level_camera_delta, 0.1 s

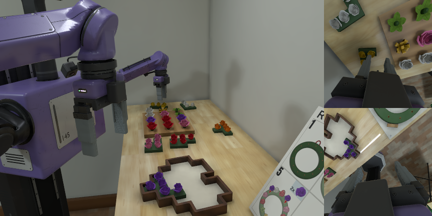R -120 199 447, 0 100 0, -40 0 -92, 94. L -18 360 1334, 0 100 -1, -46 0 -89, 40. Base. Camera 1208, -1 30 95, 100 5 0

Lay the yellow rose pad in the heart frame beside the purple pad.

R500500500 L481513554501481500500 B500500500
